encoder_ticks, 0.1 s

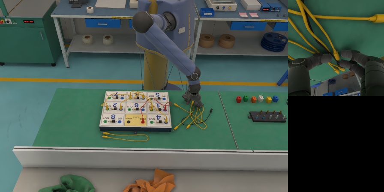R joints -37 128 8 114 -35 36 -42, 594 -434 9, -15 39 -91, -99 -6 14, 21, tips 0 -22 158, 15 22 160, -15 22 160. Torso joints 554. Base. Camera 1166 -1550 1194, -50 53 -68, 71 70 2
1631,3502,2135,3349,1653,2456,1572,21,0,-22,158,15,22,160,-15,22,160,554,0,0,2048

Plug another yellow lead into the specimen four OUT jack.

1630,3502,2136,3348,1653,2457,1572,17,0,-19,159,15,18,160,-15,18,160,553,0,0,2048
